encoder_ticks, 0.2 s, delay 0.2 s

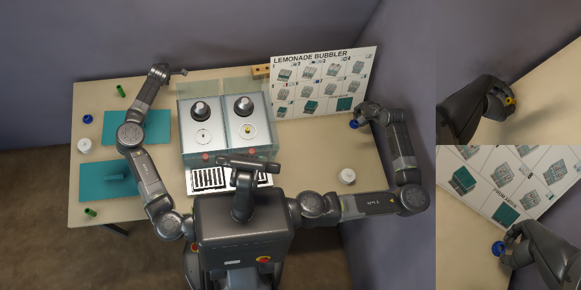R joints 91 96 -75 91 95 -56 -6, 472 -579 52, -7 0 -100, 100 1 -7, 29, tips 15 25 125, 24 69 125, 7 69 126, -10 40 66, -22 39 59. L joints 111 24 -108 50 85 -49 33, 777 221 23, -3 1 -100, -100 0 3, 11, tips 16 -35 124, 24 -60 125, 6 -61 125, -10 -40 64, -21 -39 58. Torso joints 113. Base. Camera -74 98 1343, 36 -5 -93, -12 -99 1
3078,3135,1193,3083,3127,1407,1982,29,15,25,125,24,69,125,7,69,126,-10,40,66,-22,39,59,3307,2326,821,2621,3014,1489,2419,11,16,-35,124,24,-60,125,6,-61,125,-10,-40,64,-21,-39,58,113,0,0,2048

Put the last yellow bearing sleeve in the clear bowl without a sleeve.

3078,3135,1193,3083,3127,1407,1982,29,15,24,125,24,68,126,7,69,126,-10,40,66,-21,39,59,3326,2328,833,2623,3019,1465,2409,0,15,-37,124,24,-58,124,6,-59,125,-10,-41,61,-21,-40,55,113,0,0,2048
